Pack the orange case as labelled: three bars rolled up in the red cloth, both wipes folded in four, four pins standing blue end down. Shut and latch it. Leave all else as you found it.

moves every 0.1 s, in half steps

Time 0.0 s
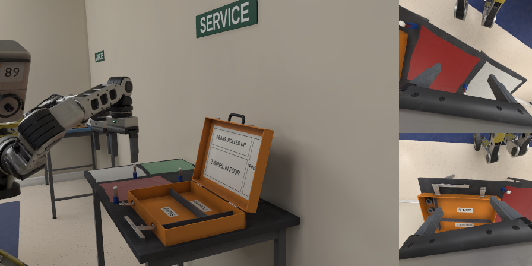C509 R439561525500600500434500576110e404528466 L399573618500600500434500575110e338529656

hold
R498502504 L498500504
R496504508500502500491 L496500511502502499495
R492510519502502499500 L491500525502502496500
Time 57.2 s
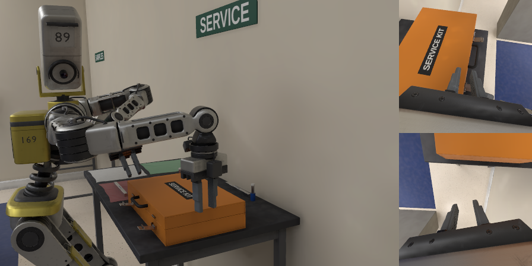C509 R500579467500600500575500566034e429534454 L443576546540574445411516457023e435516644

R508496601 L509454585511500504503e457442575
R508498601 L510456587511498504500
R508496601 L507458589511498504500
R507496599 L502466590510498503500
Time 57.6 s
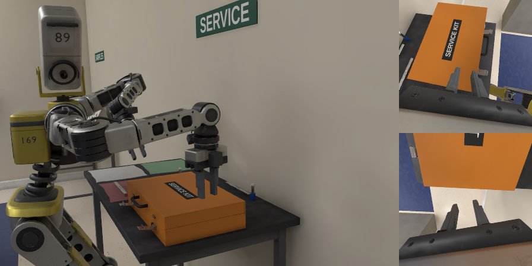C509 R501578489500600500575500566034e437535458 L445567564538579452411517457026e425506661

R507496596 L498476591508500504500
R509496598 L493488595507500502500e432498585
R508496601 L489494598e422508585
R508498601 L487496600504498502500e415520585
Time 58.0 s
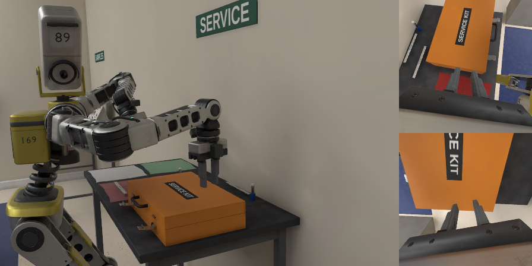C509 R503578510500600500575500566034e447536467 L443563585538581455411518457026e410506679

R508498601e548496551 L487498600e407530579
R508500601500504500500 L486500598e401536571
R507500599502508499500 L487498597503500500500
R506504597502510499500 L486498598504500502500
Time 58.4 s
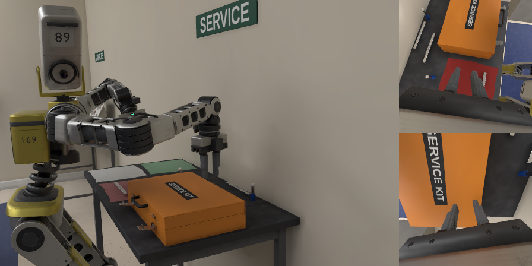C509 R505577532500600500577500564034e458535479 L440562606538582457411518457026e388513695

R507506596500512500500 L486498598
R507504599500512500500 L486498598502500503500
R507504599500514500497 L489498598
R507506599502514499500 L487498597504500502500
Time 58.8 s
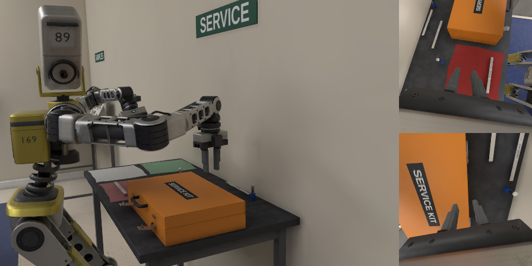C509 R506578554500600499583501556031e466536495 L437562627536583458411517457026e366524701

R507506599502514499500 L487498600
R507506599500514500500 L486498598504498502500
R507506599500512500500 L487500597
R506508597502512499500 L487500597
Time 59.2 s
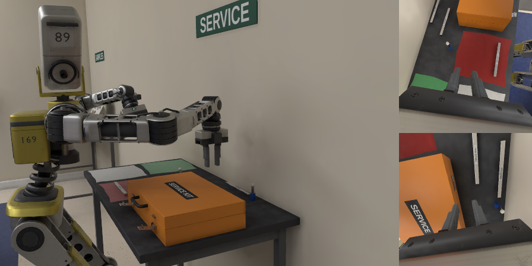C509 R507580575499600499588501548031e470536515 L434561648536584460411517457026e350531700

R504512596502512499500 L486498595503500500500
R502524593502510499500 L487498584504500502500
R499536585502506499500 L491498569
R498556568 L495498545
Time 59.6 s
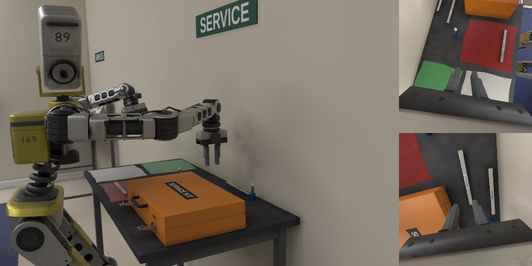C509 R508585595499600500591500541031e469537534 L431561667535585461411517457026e343534699

R497568551499502498500 L497500525
R496570531 L499500511
R498560517
R501544504 L500500500
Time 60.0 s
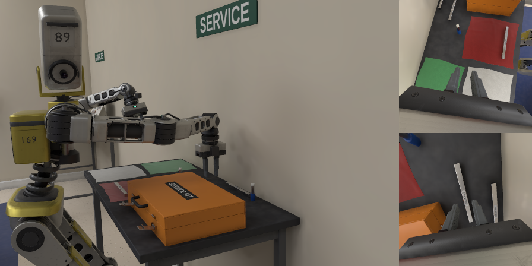C509 R507599603500600499592500540031e467543544 L430561670535585461411517457026e342534698

R500528500
R500512500
hold
R500500500
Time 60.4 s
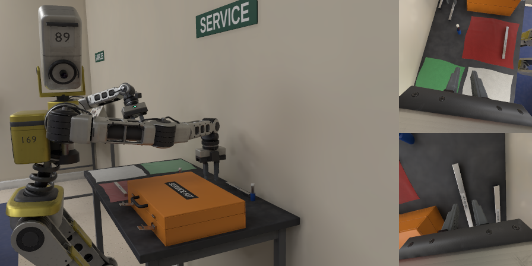C509 R507603603500600500592500540031e466544544 L430561670535585461411517457026e342534698

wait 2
R500504500
R500508500500500500496
R499516498
R499522498500500500497
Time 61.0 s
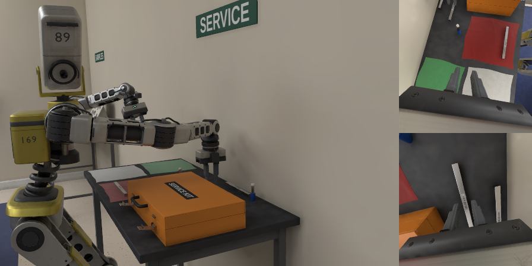C509 R507604603500600500592500540027e466545544 L430561670535585461411517457026e342534698

R500524497
R500522497
R499516498
R500510500
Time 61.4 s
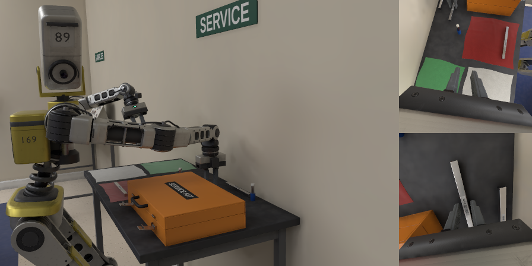C509 R507609603500600500592500540024e466548544 L430561670535585461411517457026e342534698

R500504500
hold
R500500500500500500476
hold
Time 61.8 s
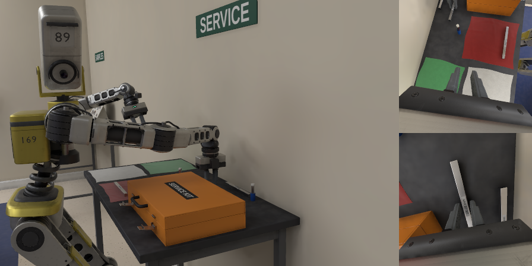C509 R507610603500600500592500540012e466548544 L430561670535585461411517457026e342534698

hold
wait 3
R500492500
R500480500
R498460501
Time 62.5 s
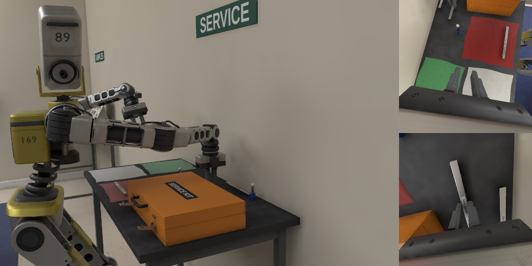C509 R507608603500600500592500540012e466547543 L430561670535585461411517457026e342534698

R494444502
R485432507
R473428511
R458434515
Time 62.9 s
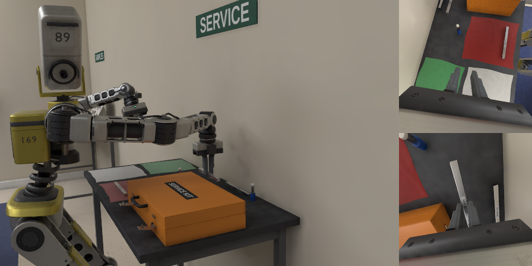C509 R503594604500600500592500540012e468541541 L430561670535585461411517457026e342534698

R447446517
R434464519501498502500
R424478520
R417490517
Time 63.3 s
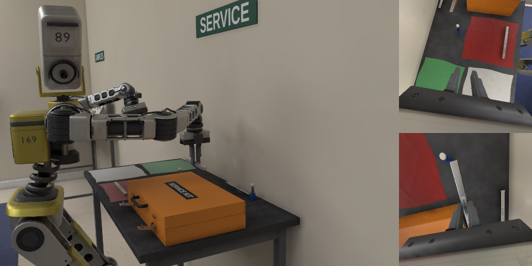C509 R489585608500600500591500541012e468538539 L430561670535585461411517457026e342534698

R414498517
R414502517498498501500
R414502517
R413502515500498500500
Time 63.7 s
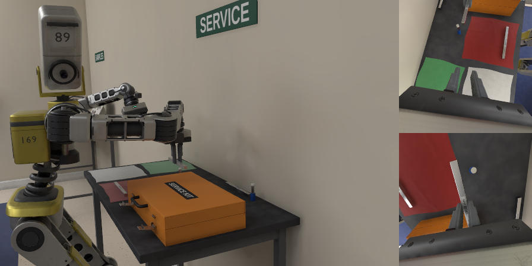C509 R471585612500600500591500542012e468539540 L430561670535585461411517457026e342534698

R410502515
R412502514501498502500
R414504514e490516529
R417508507498498501500
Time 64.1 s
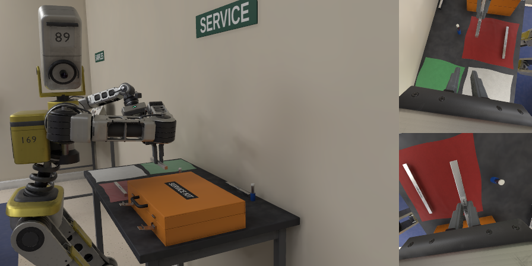C509 R452586615500600500590500543012e466541545 L430561670535585461411517457026e342534698

R418514499
R417522489
R418526483
R423530480
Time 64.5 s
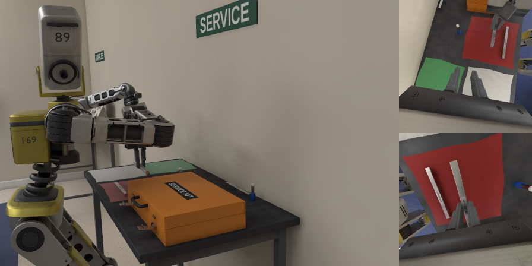C509 R434590613500600500590500543012e465545548 L430561670535585461411517457026e342534698

R429532477
R440534482
R454534488
R473534491
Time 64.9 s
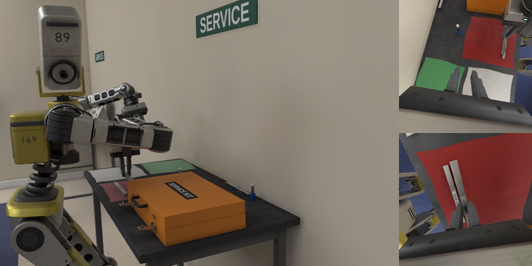C509 R421598609500600500590500543012e463550551 L430561670535585461411517457026e342534698

R485530494
R493520498
R497512500
hold
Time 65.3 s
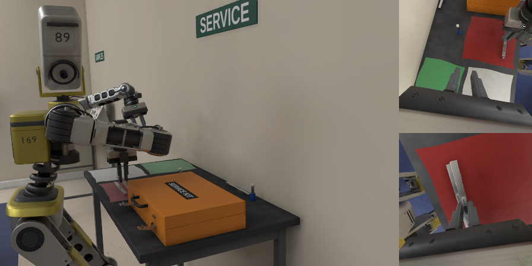C509 R419603608500600500590500543012e462553551 L430561670535585461411517457026e342534698

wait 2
R500500500
R500504500
R500510500
R500514500
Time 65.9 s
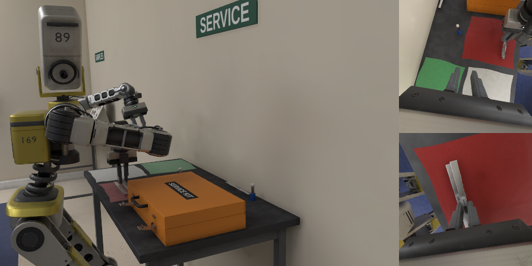C509 R419604608500600500590500543012e462553551 L430561670535585461411517457026e342534698

R500516500
R499516498
R499510498
R500506500
